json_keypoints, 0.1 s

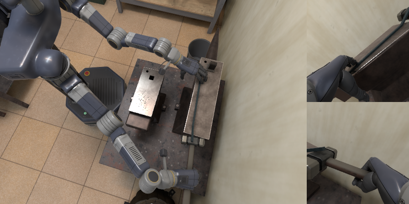R 625 -644 812, 45 20 -87, 88 -28 39, 0, tips 11 45 117, 22 25 112, 6 41 78, -10 38 71, -24 37 65. L 682 -217 823, 34 -18 -92, -82 43 -38, 96, tips 15 12 123, 20 -97 126, 4 -106 125, -13 -107 122, -28 -103 103. Camera 447 -604 1646, 3 32 -95, 100 -8 0
{"right": {"points": [571.4, -667.1, 916.6, 616.5, -640.7, 808.1, 634.0, -646.3, 815.9], "thumb": [11.1, 44.6, 116.8], "index": [21.8, 24.9, 112.1], "middle": [5.6, 41.4, 78.5], "ring": [-10.4, 38.1, 71.2], "little": [-23.9, 37.1, 65.0]}, "left": {"points": [641.2, -195.9, 933.7, 634.1, -192.1, 800.7, 729.1, -241.9, 844.8], "thumb": [15.0, 11.9, 122.9], "index": [20.4, -97.3, 125.8], "middle": [4.5, -106.1, 124.8], "ring": [-12.6, -106.6, 121.6], "little": [-28.1, -103.1, 103.0]}}

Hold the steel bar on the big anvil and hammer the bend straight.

{"right": {"points": [569.8, -669.9, 920.5, 614.9, -639.5, 813.1, 632.5, -645.4, 820.7], "thumb": [13.5, 53.0, 114.3], "index": [24.5, 13.9, 103.0], "middle": [6.6, 42.8, 73.1], "ring": [-9.4, 39.6, 64.9], "little": [-21.1, 39.5, 59.0]}, "left": {"points": [642.1, -196.2, 935.9, 634.3, -192.0, 803.0, 729.5, -242.0, 846.4], "thumb": [14.9, 12.2, 123.6], "index": [21.2, -91.3, 126.8], "middle": [4.6, -106.2, 124.7], "ring": [-12.5, -106.4, 122.0], "little": [-28.2, -103.9, 103.1]}}
